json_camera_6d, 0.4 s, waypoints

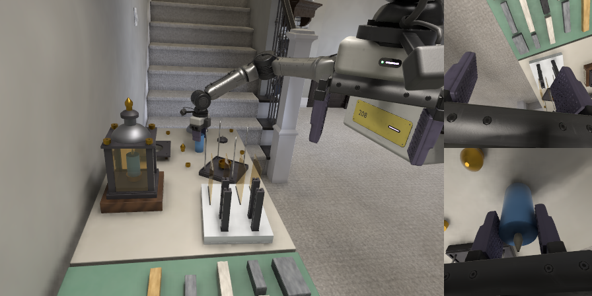R -103 -53 1324, -6 90 43, 42 -37 83, 41. L 162 -11 328, -6 90 43, -90 -23 36, 94. Base. Camera 603, 7 -90 -43
{"right": {"position": [-0.103, -0.053, 1.324], "rotation": [-0.906, -0.233, 0.354, 0.419, -0.367, 0.831], "gripper": 0.041}, "left": {"position": [0.162, -0.011, 0.328], "rotation": [-0.422, 0.368, -0.828, -0.904, -0.235, 0.356], "gripper": 0.094}, "base": [0.000, 0.000, 0.000]}

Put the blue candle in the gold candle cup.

{"right": {"position": [-0.102, -0.066, 1.317], "rotation": [-0.906, -0.234, 0.354, 0.419, -0.367, 0.830], "gripper": 0.033}, "left": {"position": [0.162, -0.011, 0.328], "rotation": [-0.422, 0.369, -0.828, -0.904, -0.235, 0.356], "gripper": 0.094}, "base": [0.000, 0.000, 0.000]}
